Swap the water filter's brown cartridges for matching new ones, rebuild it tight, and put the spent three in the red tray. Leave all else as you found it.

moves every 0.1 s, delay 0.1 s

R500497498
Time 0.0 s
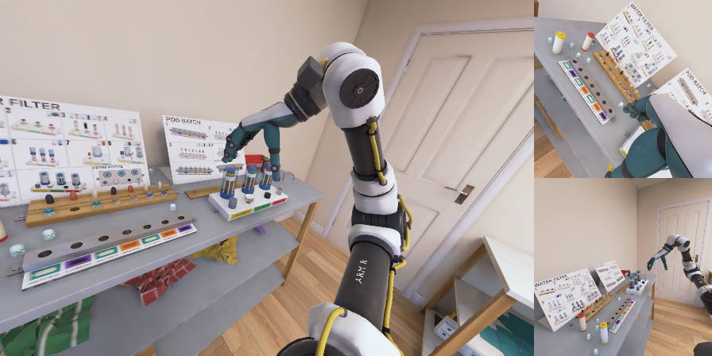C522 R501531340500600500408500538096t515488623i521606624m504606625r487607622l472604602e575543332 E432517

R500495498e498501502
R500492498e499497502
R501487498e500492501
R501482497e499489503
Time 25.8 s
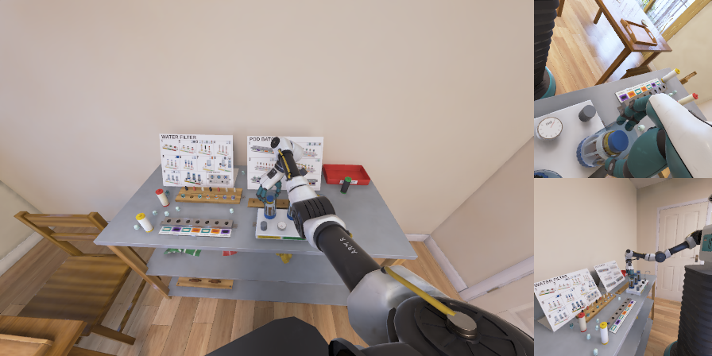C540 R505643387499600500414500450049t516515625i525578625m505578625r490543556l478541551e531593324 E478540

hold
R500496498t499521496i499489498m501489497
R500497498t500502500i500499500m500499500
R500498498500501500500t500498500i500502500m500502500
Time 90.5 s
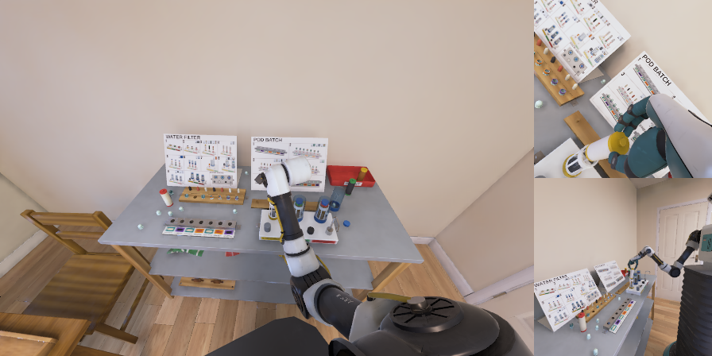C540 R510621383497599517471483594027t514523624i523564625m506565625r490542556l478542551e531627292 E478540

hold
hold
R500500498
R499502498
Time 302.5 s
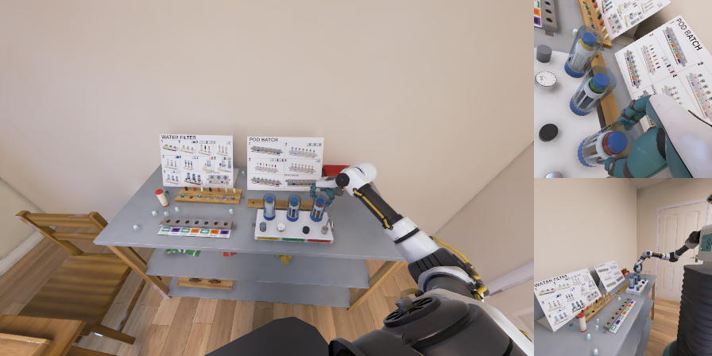C540 R559642383501600500420501560049t516515625i524579625m506579626r490541557l478541552e595603293 E478540

R500496499500450500500
R500495499500448500500t501536490r500502499
R500495500500446500500
R500495499500449500500
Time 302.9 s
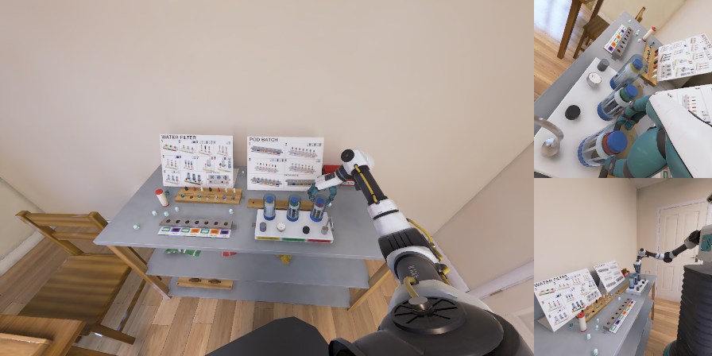C540 R559642383500600500400500495049t516515625i524579625m506579626r490543556l478542551e579602309 E478540

R499495498500466500500
R499495498499485500500
hold
R499495498500500499500
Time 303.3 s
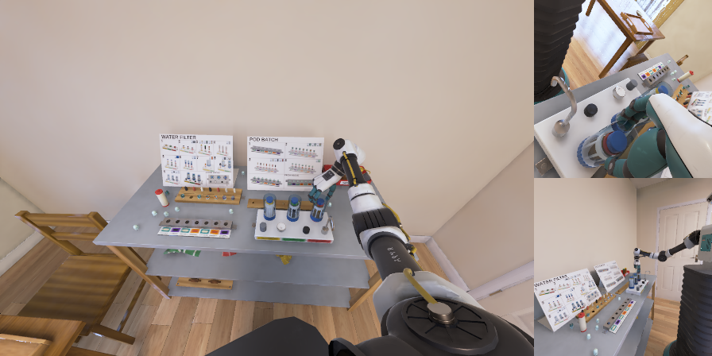C540 R559642383499600500406499465049t516515625i524579625m507579626r490543556l478542551e569597317 E478540

R499495498
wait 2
Rt499519497i499491499m500490498
R499496499t501500500i500499500m500499500
R499497498500501500500t500498500i500502500m500502500
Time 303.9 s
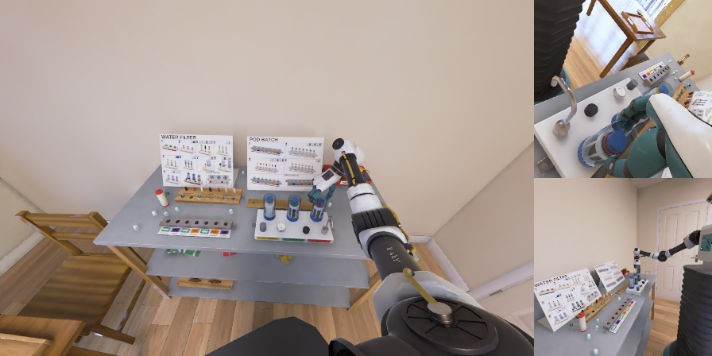C540 R559641383500600500406500465051t516514625i524579626m507579626r490543556l478542551e569598317 E478540

R499498498500505500500t500496500i500504500m500504500
R501499498500522500500t499493499i500507499m500507499r500499502l500499501
R501500498500540500500t499495499i500506500m500504499r500500504l500500503
R502500497500551500500t499498500i500501500r500499504l500499503
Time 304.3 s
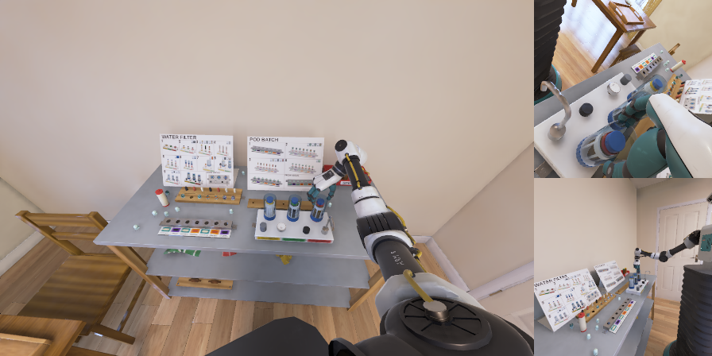C540 R560642383501600500400501492064t516507624i524586625m507586625r490543558l478541552e578601310 E478540

R500499497500553500500t499502500m500499500r500497504l501498506
R498498497500551500500r500497504l501499503
R497498498501548501500r500499504l500500503
R497499499501547501500r500501503l500500502
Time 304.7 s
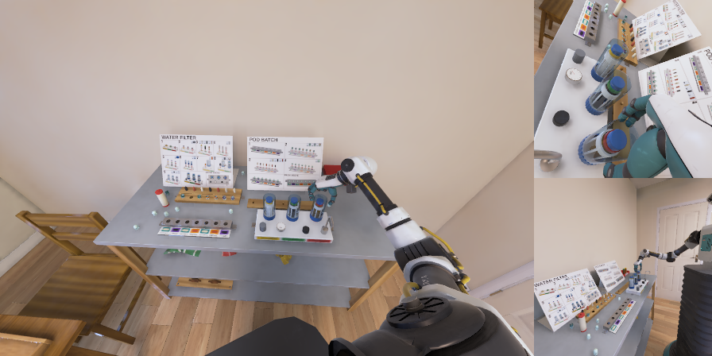C540 R559641383501600499418501557061t515509624i524585625m507585625r490540563l478540557e594603294 E478540

R498499499500547500500r500500502
R499499499500547500500r500500502
R499499500500550500500
R499500500500554500500l501499501
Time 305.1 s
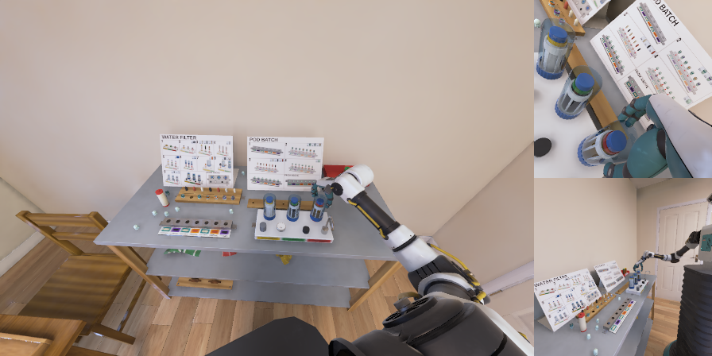C540 R559641383500600499470501595061t515509624i524585625m507585625r490540566l478540559e594609286 E478540

R498499500500556500500
R498499499500556499500
R498499499500557499500
R498500499499557499500
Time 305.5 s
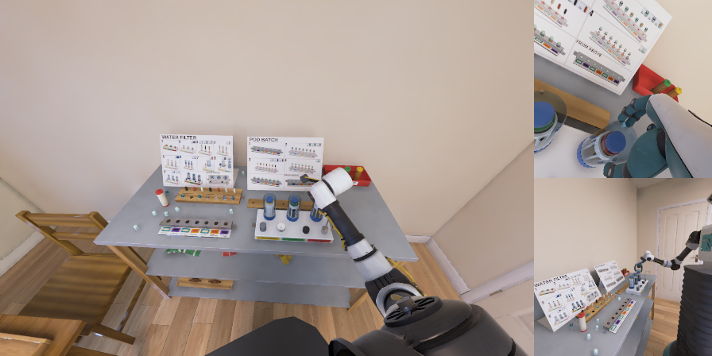C540 R560641384499600501544500590061t515509624i524585625m507585625r490540566l479539560e569624289 E478540

R499500499499557499500
R499500499498557500500
R498499498498556500500
R498499498499552500500
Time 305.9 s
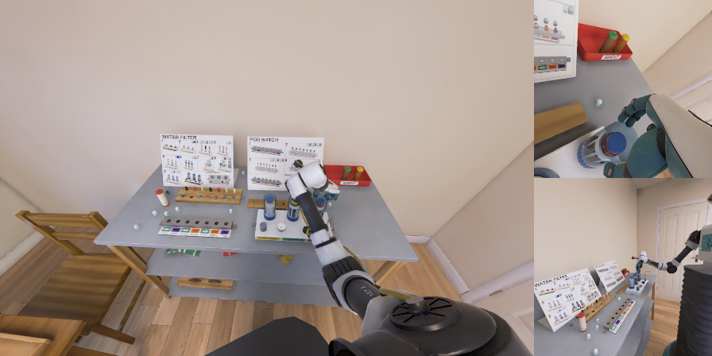C540 R560642383499600501594501534061t515509624i524584625m507585625r490540566l479539560e548622300 E478540

R498498498499534499500
R499498498499515499500
hold
hold
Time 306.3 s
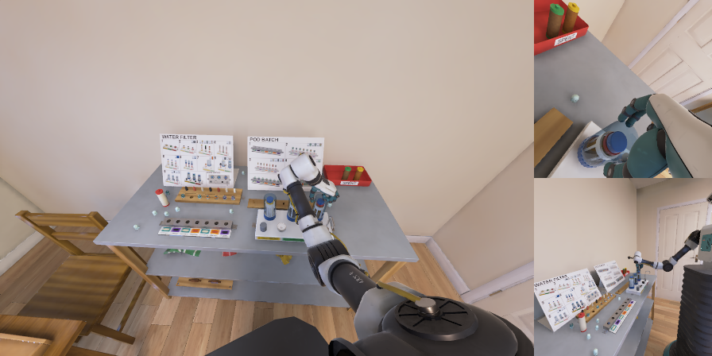C540 R560642383500600500600500504061t515509624i524584625m507585625r490540566l479539560e543618305 E478540

R499498499500500500500
hold
hold
Rt500505500i500495500m500495500
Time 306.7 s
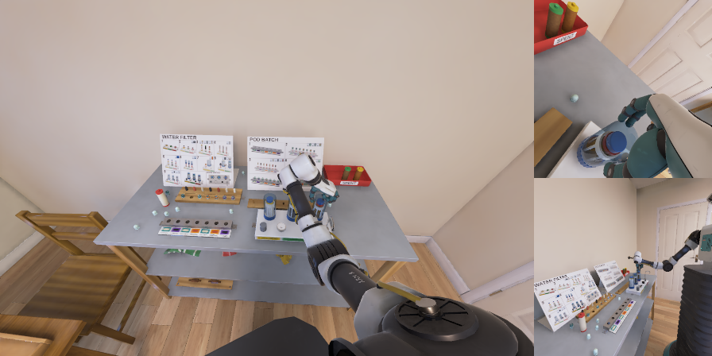C540 R560642383500600500600500504061t515509624i524584625m507585625r490540566l479539560e542618306 E478540

R499498499500499500500
Rt500505500i500495500m500495500
R499498498500495500500t500499500i500495500m500495500
R499498498500478500500t500507500i499497500m500497499
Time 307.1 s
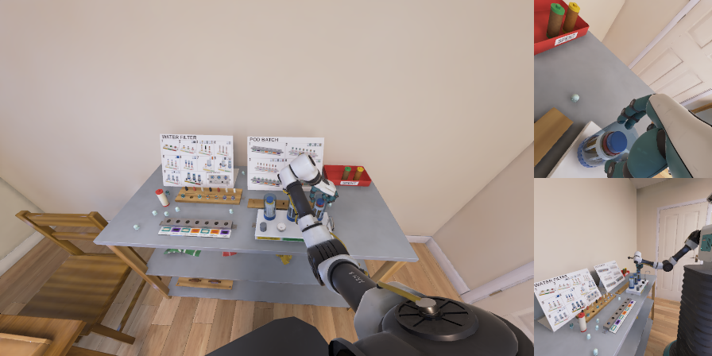C540 R560641383500600500600500506053t515512624i524580625m507580626r490540566l479539560e542618305 E478540

R500498499500458500500t501521497i499490499m499491498r500500497l500501498
R500498498500446500500t502534492i499484497m499485495l501500497
R500497498501444500500t502536491i499483497m500484496r500500497l501500497
R500497499501442501500t502537490i498481496m500482495r500500497l501500497
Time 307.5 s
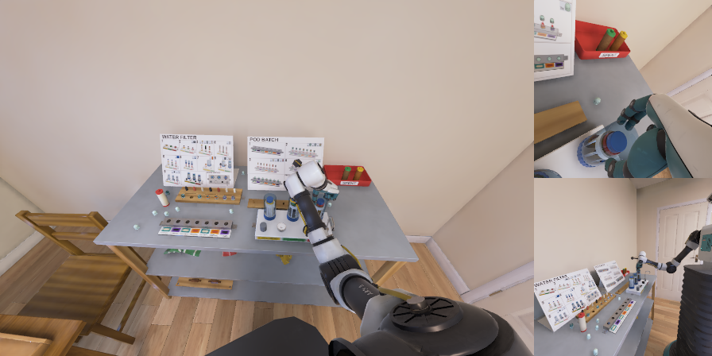C540 R560642383500600500576500565049t516515624i524579625m506579625r490540563l479539557e555625295 E478540

R500497499500443501500r500500497
R500497499500443500500r500500497l500500498
R499497499500443500500r500500497l500500498
R499496499500443501500
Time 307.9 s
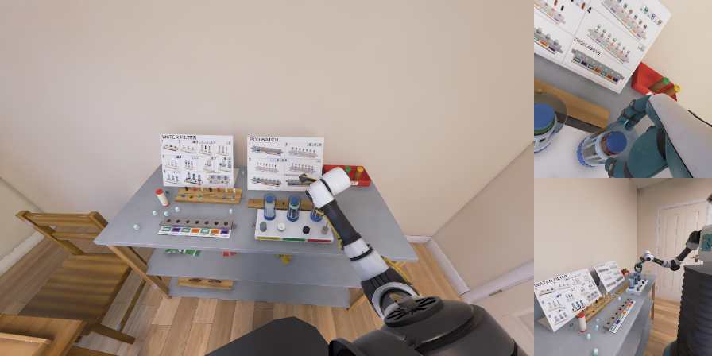C540 R559641383501600499508501600049t516515624i523579625m506578625r490540560l479539554e582619287 E478540

R499496499500446501500r500501497l500501498
R500496499500450501500
R500496499500452501500
R500496499500454501500r499501499l500501499
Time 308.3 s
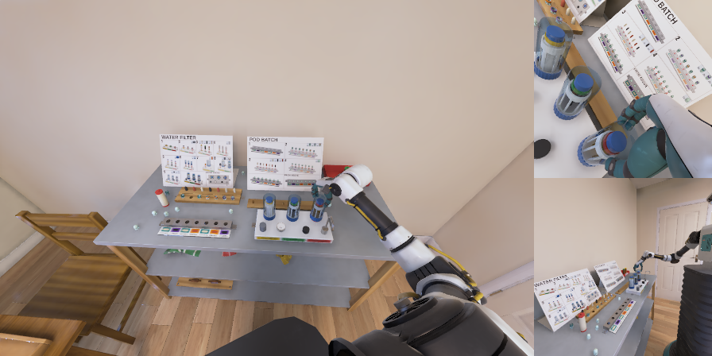C540 R559641383501600499441501581049t516515624i523579625m506578625r490541557l479540552e596604289 E478540

R500496499500454501500
R500496499500453501500
R500496500500450500500r500502499l500501499
R499497500500450500500
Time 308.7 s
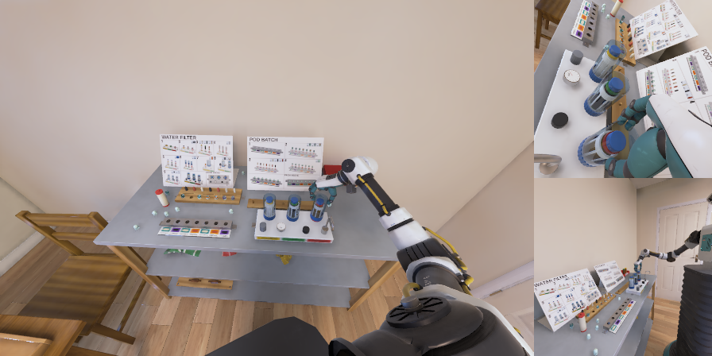C540 R559641383501600500405501530049t515515624i523579625m506578625r490542556l478541551e589603301 E478540

R497497499500464500500
R498498498500483500500
hold
hold
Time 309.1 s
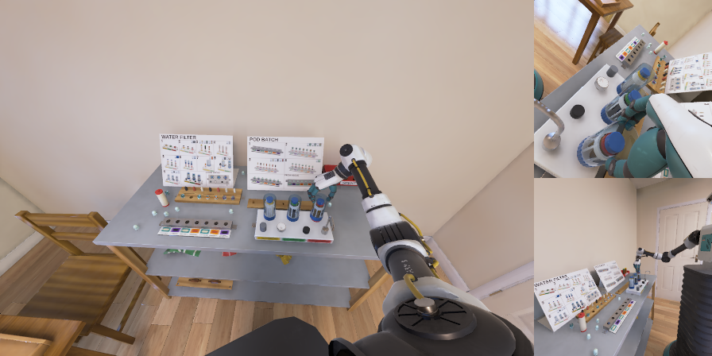C540 R559641383500600500400500498049t515515624i523579625m506578625r490543556l478542551e580601308 E478540

R500497498
hold
R498496499500501500500t501536489
R499486499500507500500
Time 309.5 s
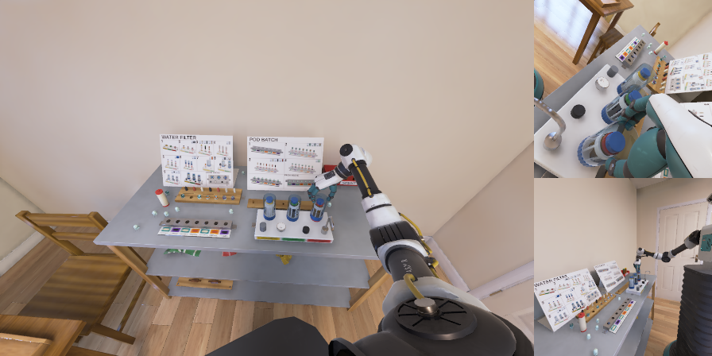C540 R559640383500600500400500498049t515515624i523579625m506578625r490543556l478542551e580601308 E478540

R500473499500513500500
R500465498500517500500
R500463497500519500500
R499462498500519500500
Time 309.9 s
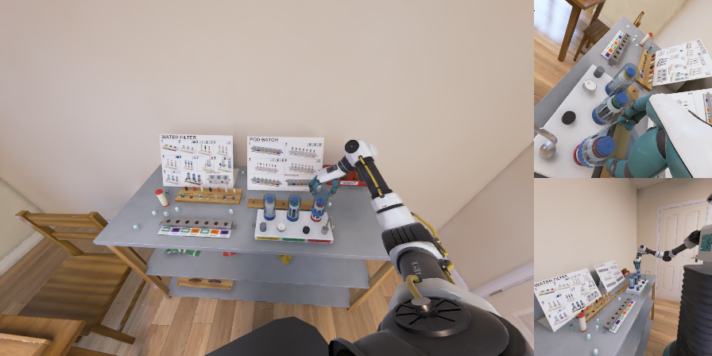C540 R559629383500600500402500519049t513515624i523579625m506579625r490543556l478542551e589598304 E478540

R499461499500520500500
R498460499500520500500
R499460499500520500500
R502464500500520500500
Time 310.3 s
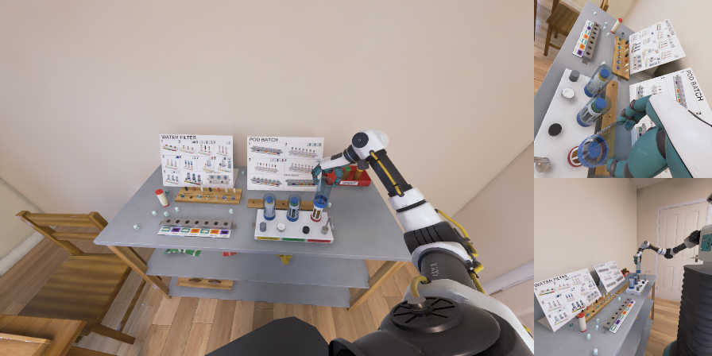C540 R559614383501600500411501545049t513515624i523579625m506579625r490543556l478542551e597591301 E478540

R507469501500521501500t504536490
R517482504500520500500
R528496508500520500500
R539510512500520500500
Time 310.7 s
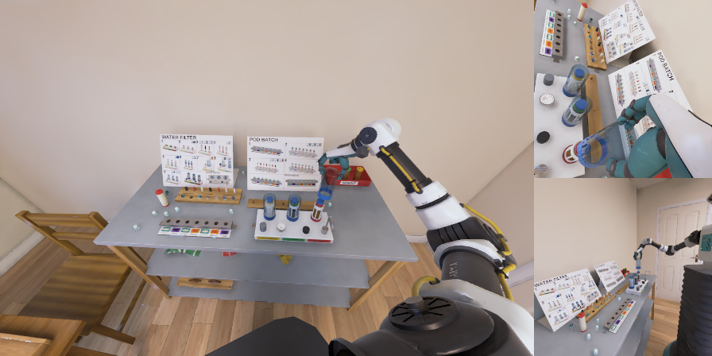C540 R565607385500600499426500568049t514515624i523579625m506578625r490543556l478542551e604583298 E478540

R546519514500519500500
R550524515501519500500
R550525516501519500500
R549525515500519499500
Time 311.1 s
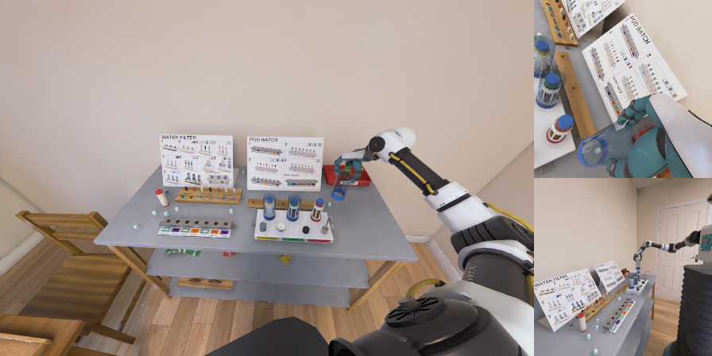C540 R584616392499600500447500585049t514515624i523579625m506578625r490543556l478542551e609579293 E478540

R549526515500519499500
R548528515500519499500
R545532514501518499500
R536539511500515500500
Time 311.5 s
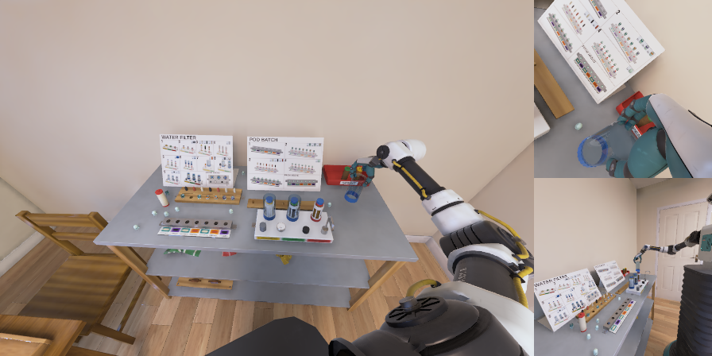C540 R604627398499600500470500595049t514515624i523579625m506578625r490543556l478542551e604586296 E478540

R528546508500511499500
R515546504500506499500
R506543501501503499500
R499531500
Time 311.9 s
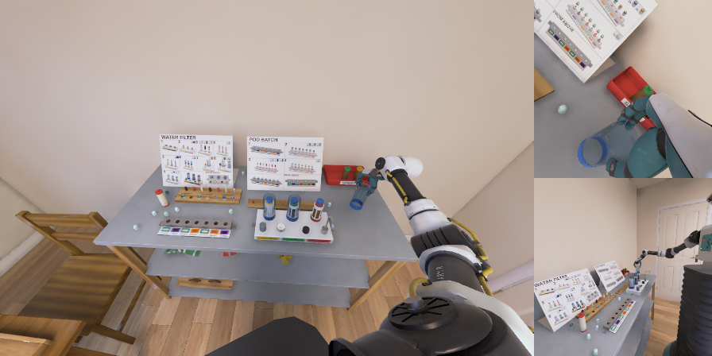C540 R612645400500600500481500598049t514515624i523579625m506578625r490543556l478542551e596594300 E478540

R498522498
R498509498
R498503498
hold
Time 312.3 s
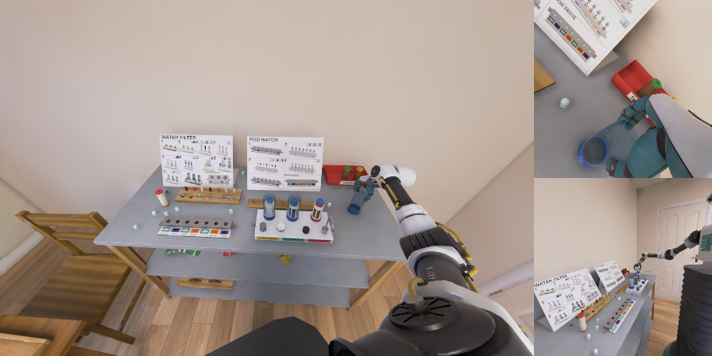C540 R612652401500600500481500598049t514515624i523579625m506578625r490543556l478542551e593597301 E478540

hold
Rt503530493i499485497m500486496
R499499498500499500500t501512499i500494500m500494499
Rt500499500i500501500m500501500
R499496498500499500500t500497500i500503500m500503500
